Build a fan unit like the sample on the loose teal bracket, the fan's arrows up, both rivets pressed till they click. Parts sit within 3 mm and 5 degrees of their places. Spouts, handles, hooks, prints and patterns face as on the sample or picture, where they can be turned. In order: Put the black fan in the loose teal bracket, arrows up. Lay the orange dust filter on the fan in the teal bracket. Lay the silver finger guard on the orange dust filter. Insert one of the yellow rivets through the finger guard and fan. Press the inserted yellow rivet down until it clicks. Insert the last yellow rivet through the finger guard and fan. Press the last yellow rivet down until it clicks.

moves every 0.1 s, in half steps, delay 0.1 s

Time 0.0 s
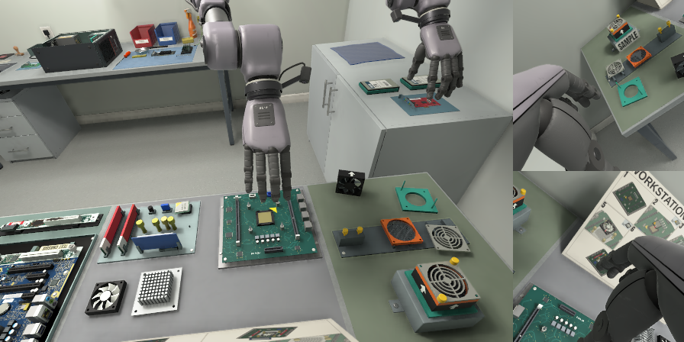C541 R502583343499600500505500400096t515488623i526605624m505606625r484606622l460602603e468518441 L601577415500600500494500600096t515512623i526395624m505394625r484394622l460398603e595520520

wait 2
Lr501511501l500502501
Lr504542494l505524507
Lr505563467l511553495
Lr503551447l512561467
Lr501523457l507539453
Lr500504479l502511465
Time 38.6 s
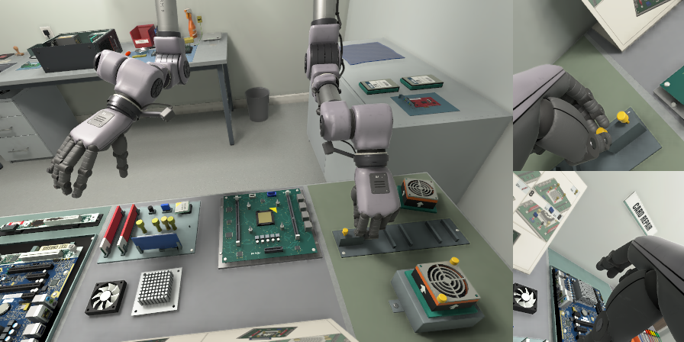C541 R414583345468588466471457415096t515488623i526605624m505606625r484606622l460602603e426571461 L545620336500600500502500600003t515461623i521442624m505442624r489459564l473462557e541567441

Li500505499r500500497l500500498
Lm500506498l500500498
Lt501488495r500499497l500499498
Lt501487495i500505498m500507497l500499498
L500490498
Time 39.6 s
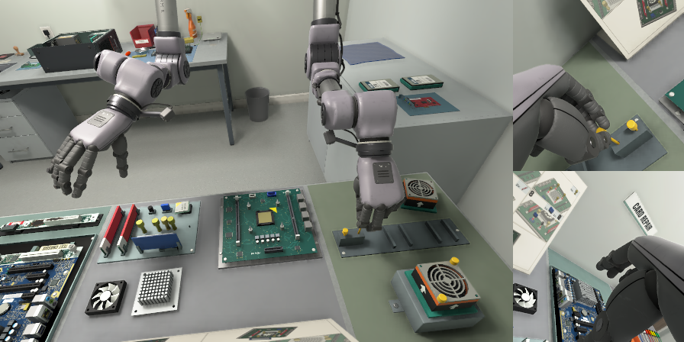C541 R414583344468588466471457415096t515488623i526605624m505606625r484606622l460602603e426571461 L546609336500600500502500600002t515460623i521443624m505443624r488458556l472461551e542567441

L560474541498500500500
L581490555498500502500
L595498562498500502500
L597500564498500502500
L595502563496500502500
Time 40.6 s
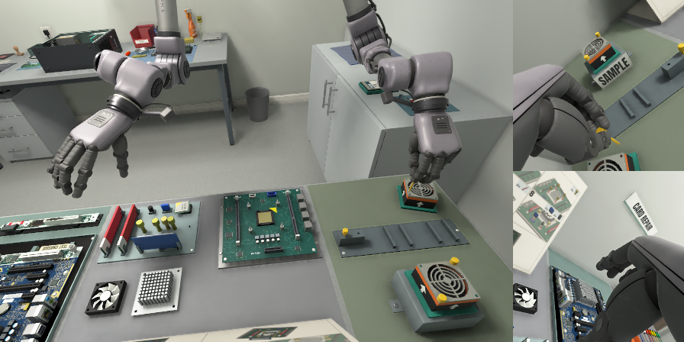C541 R415583345468588466471457415096t515488623i526605624m505606625r484606622l460602603e426571461 L583606361498600496501504600002t515460623i521443624m505443624r488458556l472461551e584565469

L502514502
L500512500
hold
hold
L500500500
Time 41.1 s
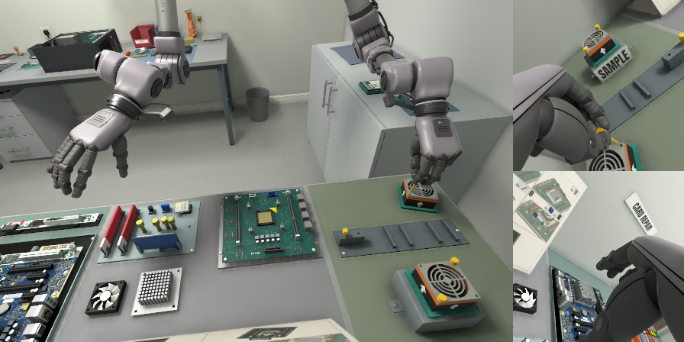C541 R414583345468588466471457415096t515488623i526605624m505606625r484606622l460602603e426571461 L584608361498600496501504600002t515460623i521443624m505443624r488458556l472461551e584565469

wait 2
L498502502498500498500
L498506504496500496500
L498510504496500496500
L498510502
L500510498
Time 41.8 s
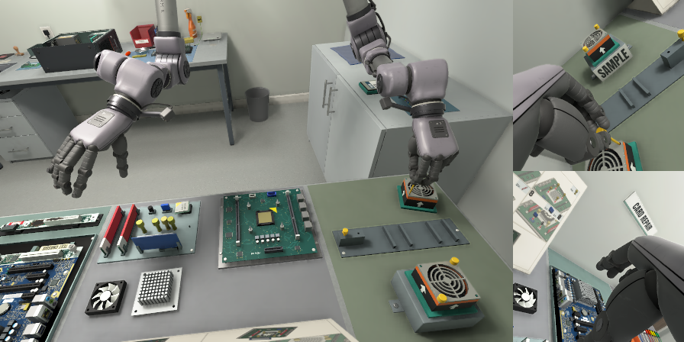C541 R414583345468588466471457415096t515488623i526605624m505606625r484606622l460602603e426571461 L583610362501600494501506600002t515460623i521443624m505443624r488458556l472461551e582566470

L500510498
L500512500
L500512502
L500512500
L500510500
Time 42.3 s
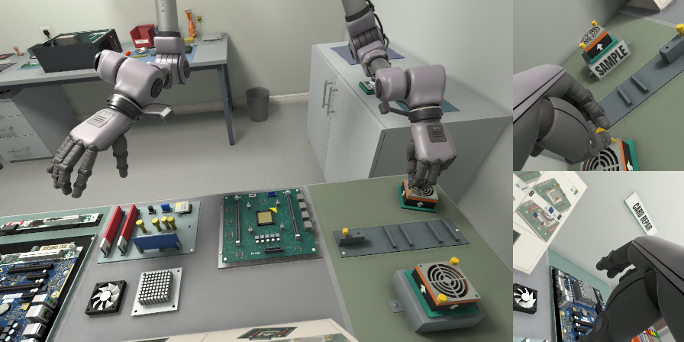C541 R414583345468588466471457415096t515488623i526605624m505606625r484606622l460602603e426571461 L583613362501600494501506600002t515460623i521443624m505443624r488458556l472461551e581566470

L500510500
L500512500
L500512500t502488496i500506498r500499499l500499500
L500510500
L500512500
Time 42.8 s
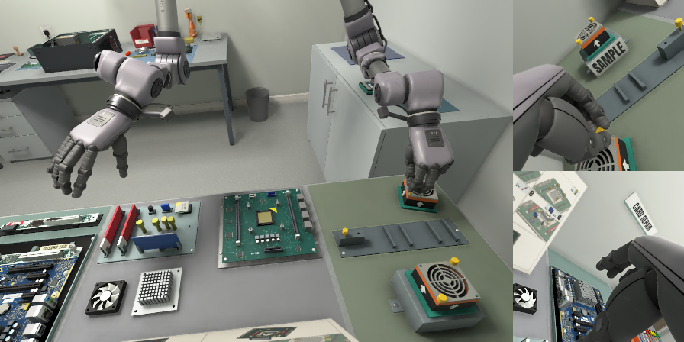C541 R414583344468588466471457415096t515488623i526605624m505606625r484606622l460602603e426571461 L583616362501600494501506600002t516460623i521443624m505443624r488457556l472460551e579567470

L500512500
L500512500
L500510500
L500508500
hold
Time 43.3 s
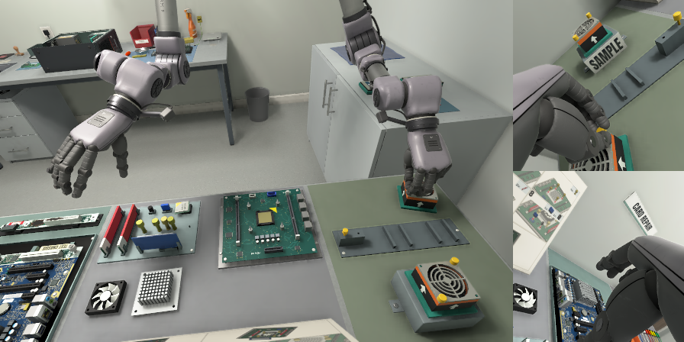C541 R414583345468588466471457415096t515488623i526605624m505606625r484606622l460602603e426571461 L583618362501600494501506600002t516460623i521443624m505443624r488457555l472460551e578568470

hold
hold
Lt500494498i500503499m500504498
Lt500499500i500501500m500501500
Lt500501500i500499500m500499500
hold
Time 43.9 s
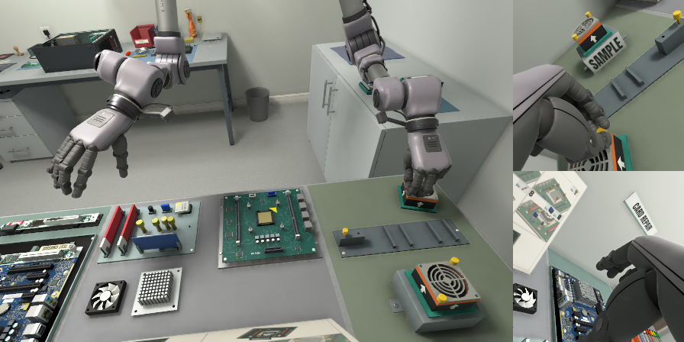C541 R414583345468588466471457415096t515488623i526605624m505606625r484606622l460602603e426571461 L583619362501600493501507600004t516461624i521443625m505442625r488457555l472460551e578568470

Lt500500499i500499500m500499500
Lt500501500i500498500m500499500
Lt500502500i500497500m500497500
hold
Lt500502500r500501501l500500501
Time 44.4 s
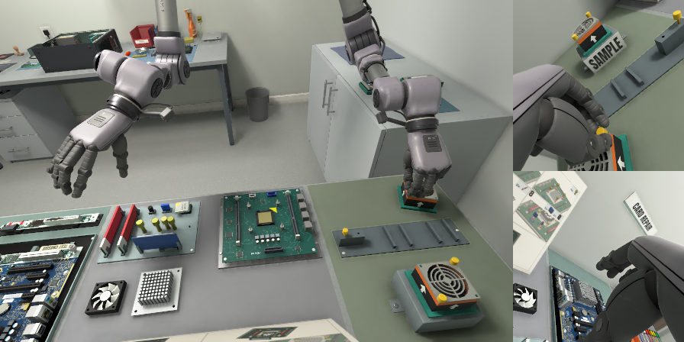C541 R414583345468588466471457415096t515488623i526605624m505606625r484606622l460602603e426571461 L583619362501600493501507600009t516463623i522440624m505439625r488457555l472460551e578568470

Lt500503500r500502505l500502504
L500494500t500506501i500497501m500498501r500501505l501502505
L500484500r500501505l501502506
L502480494m500498500r500501505
L505484482i500499500r500501505l500500503
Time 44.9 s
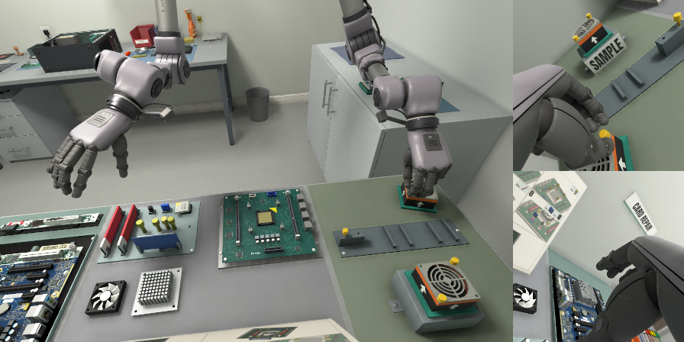C541 R414583345468588466471457415096t515488623i526605624m505606625r484606622l460602603e426571461 L583617362501600493501507600017t516469624i522437625m505437626r488458561l473462556e579567470

L505492474t499501500r500501504
L503498474l500500501
L503506482
L500512494t500501500
L500516502
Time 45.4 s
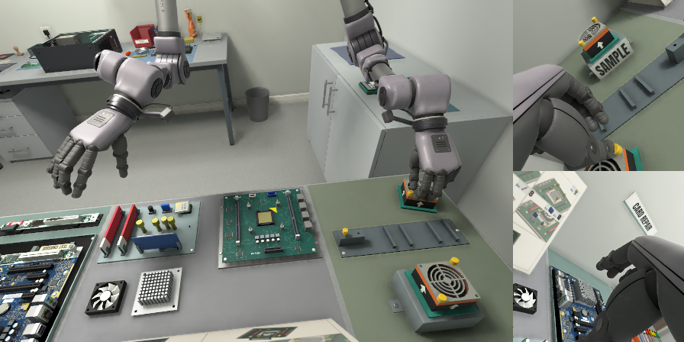C541 R414583344468588466471457415096t515488623i526605624m505606625r484606622l460602603e426571461 L584616357500600494501506600019t515470624i522436625m505436625r489460566l473462559e578567465

L498516506
L497518510
L495524512
L495526512
L495526510
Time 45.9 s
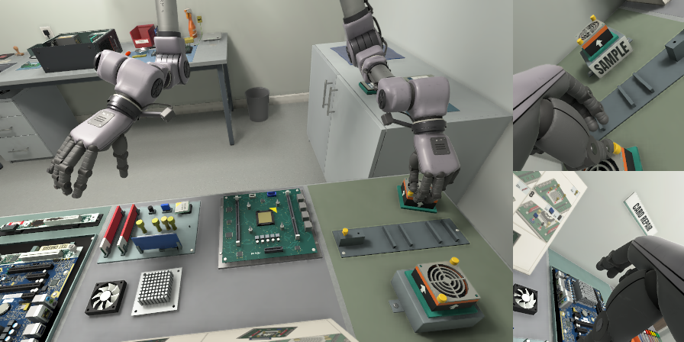C541 R415583344468588466471457415096t515488623i526605624m505606625r484606622l460602603e426571461 L584617357501600493501507600017t515468623i522436625m505436625r489460566l473462559e577567465

Lt501504502
Lt501505502
Lt501506502
L498518506t501507502
L500506502t501508503
L494490496
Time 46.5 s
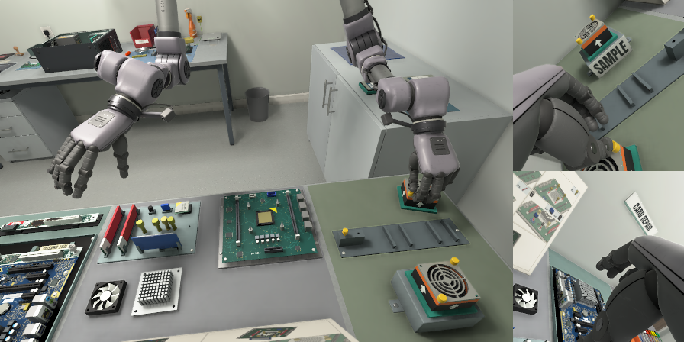C541 R415583344468588466471457415096t515488623i526605624m505606625r484606622l460602603e426571461 L584617357501600494501506600017t515468623i522436625m505436625r489460566l473462559e578567465

L484474491500502500500t500508502
L461470480500506500500t500502500
L432482466502512500500t500497499
L406496457504516500500
L398502454504516500500t499497499
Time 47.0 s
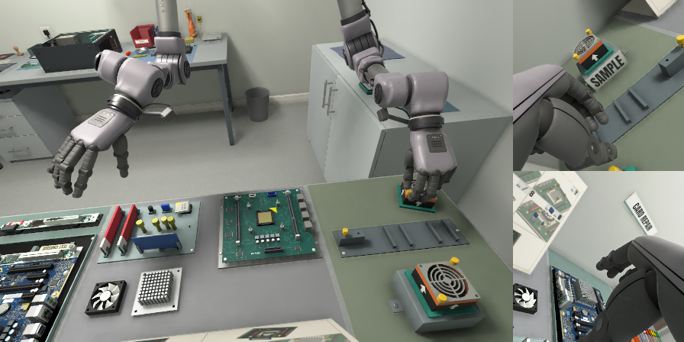C541 R415583345468588466471457415096t515488623i526605624m505606625r484606622l460602603e426571461 L574612352500600495507505600022t516473625i522436625m505436625r489460566l473462559e567570457

L398502454504516500500
L398500454504516498500
L400500454504516498500
L404502456504516500500
L420504463502514500500
